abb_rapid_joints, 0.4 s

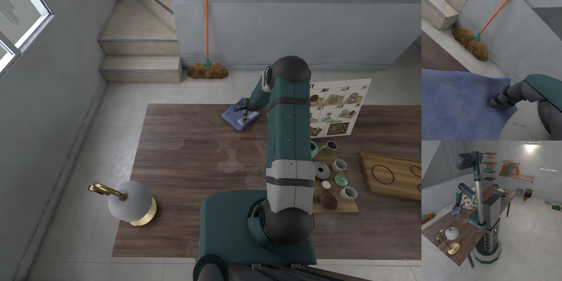R joints 3 59 96 -10 0, 665 -21 25, -2 0 -100, 100 -6 -2, 96, tips 16 -8 123, 21 99 126, 4 109 125. Torso joints 663. Base. Head 0 60. Camera 6 172 848, 50 0 -87, 0 -100 0
MoveAbsJ [3.4,58.9,95.6,-10.1,0.1], vmax, fine, tool0;
g_MoveTo 96.0;
Set_thumb [16.0,-7.8,122.7];
Set_index [21.0,98.7,125.6];
Set_middle [4.2,108.7,125.3];
Set_torso [662.6];
Set_base [0.0,0.0,0.0];
Set_head [0.1,60.0];

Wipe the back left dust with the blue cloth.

MoveAbsJ [-5.8,59.6,94.2,-8.6,0.1], vmax, fine, tool0;
g_MoveTo 94.1;
Set_thumb [15.6,-7.4,123.3];
Set_index [20.3,93.4,126.8];
Set_middle [3.7,108.4,124.4];
Set_base [-0.1,0.0,0.0];
